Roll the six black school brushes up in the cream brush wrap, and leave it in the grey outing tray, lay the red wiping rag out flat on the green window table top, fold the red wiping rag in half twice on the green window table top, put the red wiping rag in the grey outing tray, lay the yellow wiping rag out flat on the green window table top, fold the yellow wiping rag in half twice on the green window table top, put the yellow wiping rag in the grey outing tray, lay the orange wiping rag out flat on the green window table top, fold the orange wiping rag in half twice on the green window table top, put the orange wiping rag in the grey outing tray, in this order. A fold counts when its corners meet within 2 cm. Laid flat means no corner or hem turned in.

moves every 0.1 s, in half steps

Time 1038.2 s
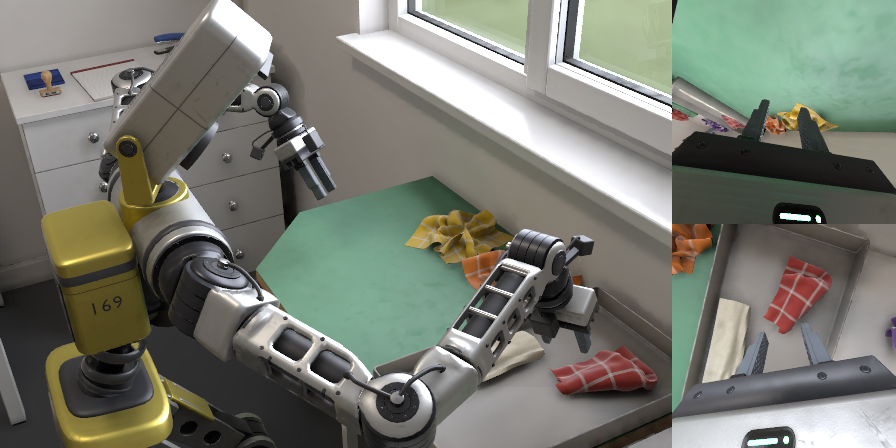C530 R577693491533590528582488444047e510665426 L484689610548582468537515592040e386642640

R507518522488478504500
R506520521487478506495
R506520521487476506500
R506522519487476506500
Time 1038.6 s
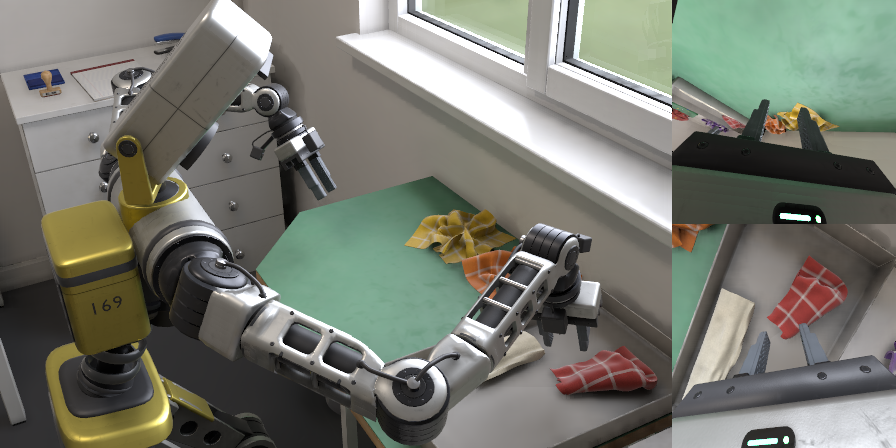C530 R578697496524594525591487461042e515666433 L483689610548582468537515592040e386642640

R507522517487476506500
R505524516485478506496
R505522516486478504500
R506522515488476504500
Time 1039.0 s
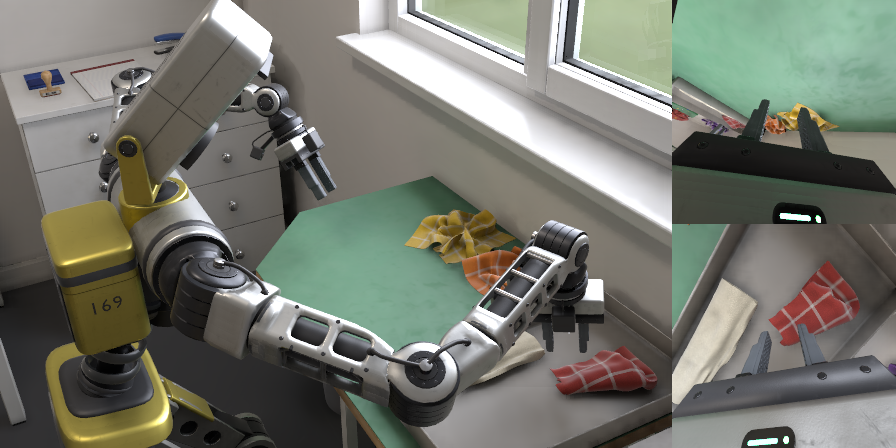C530 R579702499516597518597488478038e518666441 L483689610548582468537515592040e386642640

R504522514487476506500
R502522511487476506496
R503520510487476506500
R504520508487478506497
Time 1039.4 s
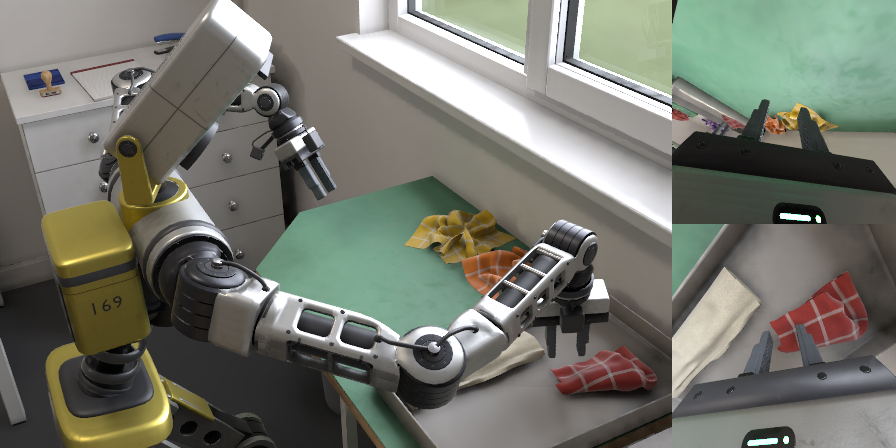C530 R580706502509599512600491497031e521666448 L483689610548582468537515592040e386642640

R503518510486478504500
R502516507486476504500
R501512504487476506500
R501512504487478506500
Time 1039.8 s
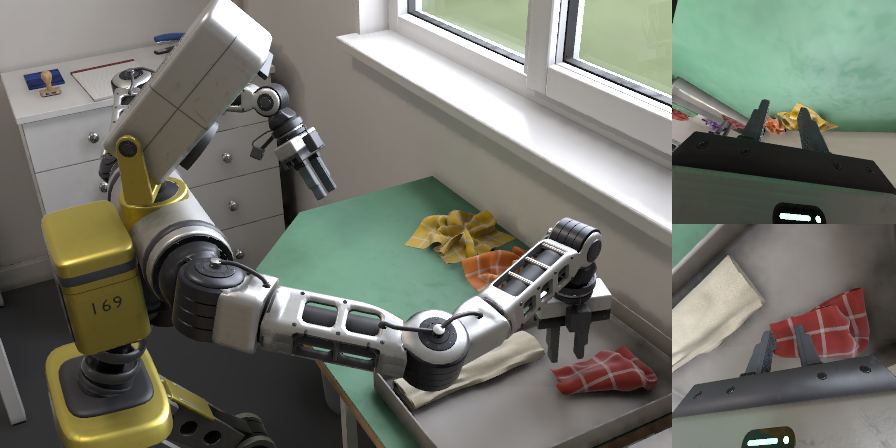C530 R580710503504600503599496515031e523665456 L483689610548582468537515592040e386642640

R501516504492486504500
R500518500497496501497
R501518498500500500497
R501516498
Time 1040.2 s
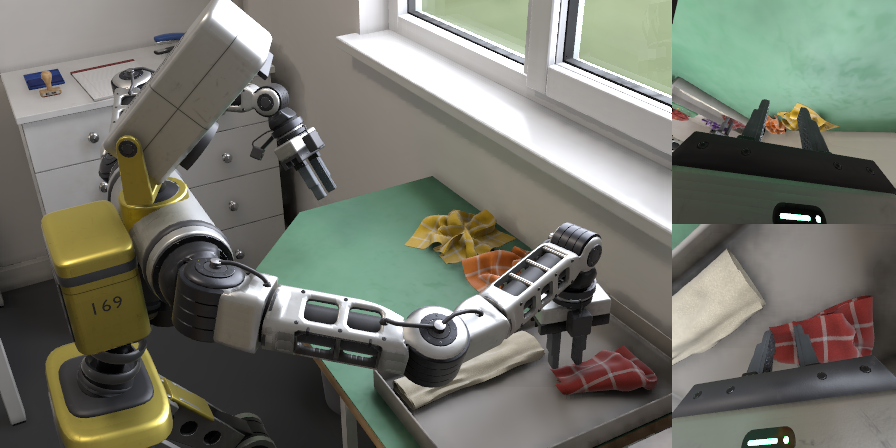C530 R580713503503600501598497519028e523666458 L484689610548582468537515592040e386642640

R500512500
hold
hold
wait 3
R500504500
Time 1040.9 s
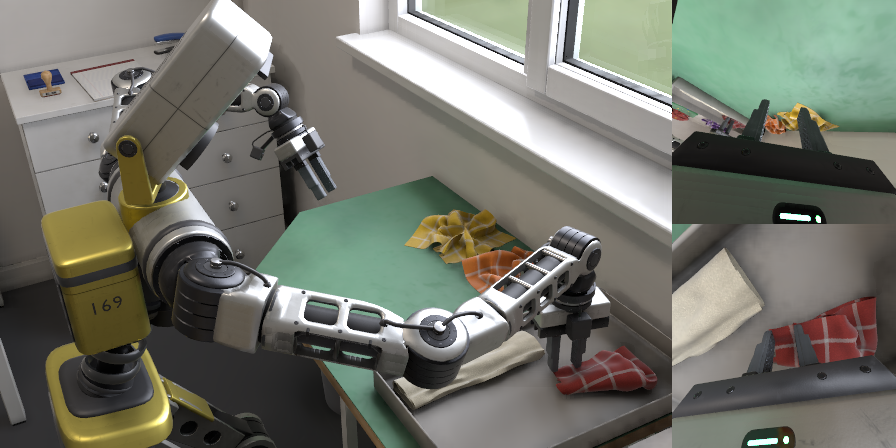C530 R580714503503600501598497519028e523666458 L483689610548582468537515592040e386642640

R502508501
R502512501
R501512503
R499512502
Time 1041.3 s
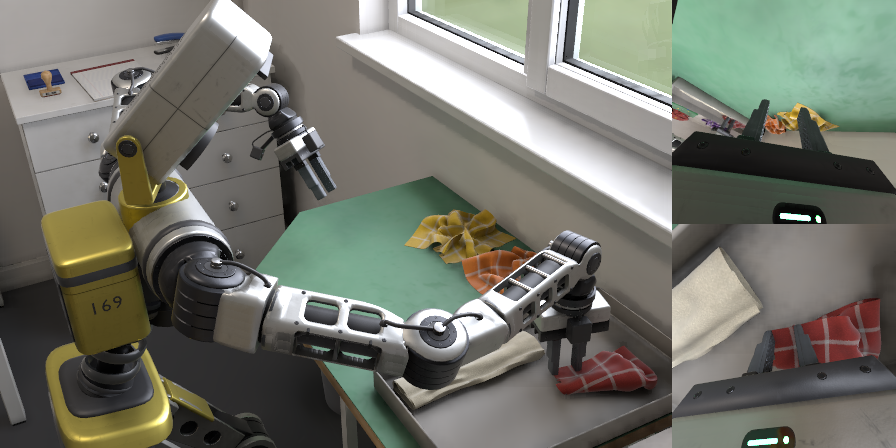C530 R581716503503600501598497519028e523667459 L483689610548582468537515592040e386642640

R500510500
R500512500
R500510500500500500497
R502510501
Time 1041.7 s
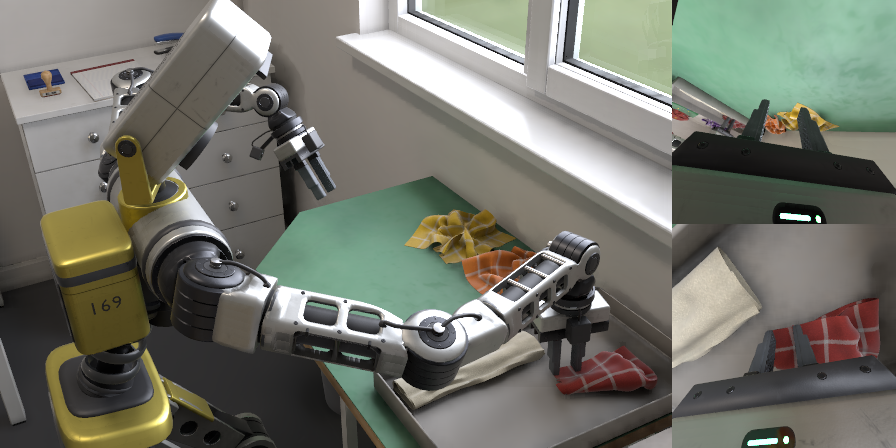C530 R581717503504600501598496519025e523667458 L483689610548582468537515592040e386642640

R502510501499500502495
R504510501
R502510501499500502495
R504510501
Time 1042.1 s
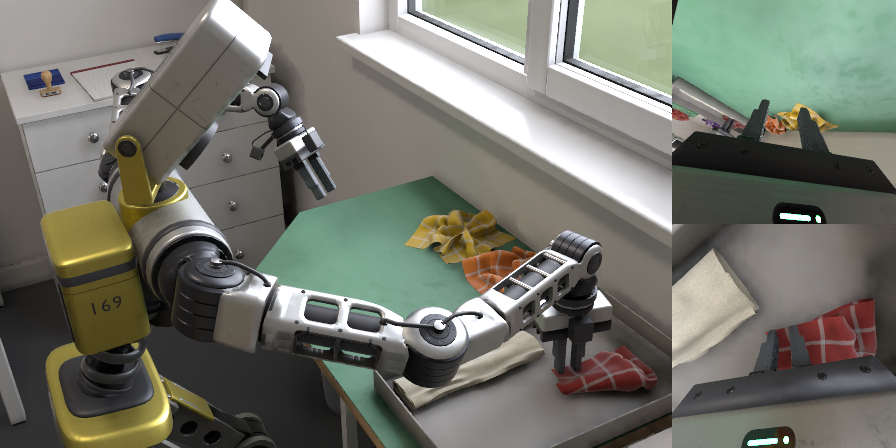C530 R582717504504600500598496518016e523667459 L483689610548582468537515592040e386642640

R502512501501500503496
R504512501
R504512501499500502493
R504512501499500502493
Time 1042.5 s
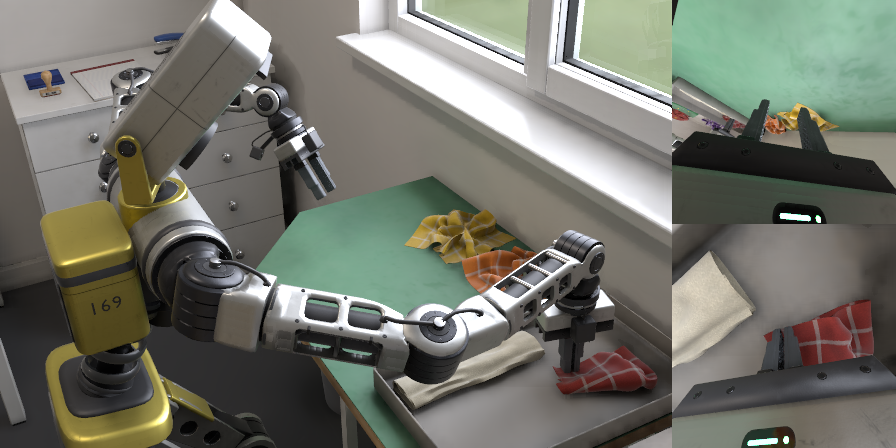C530 R583716504504600501598496518003e523667460 L483689610548582468537515592040e386642640

R502512501
R502512501499498502495
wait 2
R500510500
R500506500
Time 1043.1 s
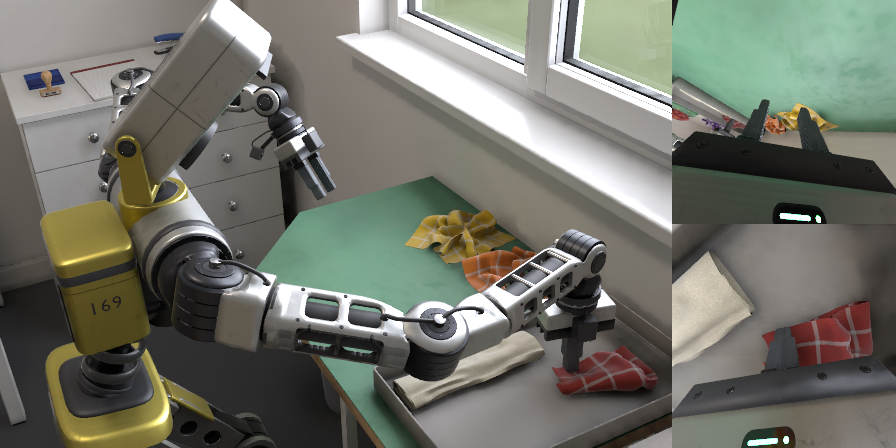C530 R583716504503600500598497519000e523666462 L483689610548582468537515592040e386642640

R502498501
R502488501
R502480501
R502474501
